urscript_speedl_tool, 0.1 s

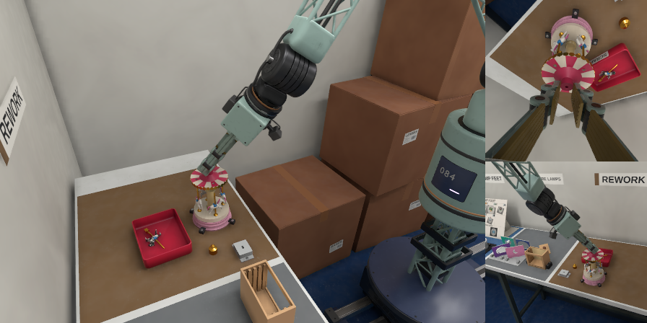R -90 473 725, -55 81 21, -36 0 -93, 22. Camera 668, 0 54 84, 100 0 0

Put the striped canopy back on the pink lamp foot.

speedl(in_tool([0.009, 0.000, 0.003, 0.00, 0.00, 0.00]), a=5)
rq_move(239)
